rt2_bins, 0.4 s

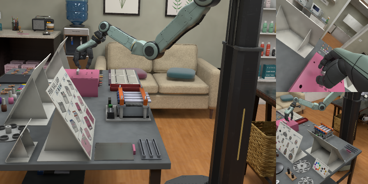R 696 -348 178, 4 1 -100, 100 0 4, 26, tips 19 34 149, 30 78 150, 8 79 150, -13 49 80. Base. Camera 557 1608 577, -10 -96 -27, -100 9 4

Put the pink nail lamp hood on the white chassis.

0 152 79 126 128 128 128 198 128 128 128 128 128 128 128 128 128 128 128 128 128 128 128
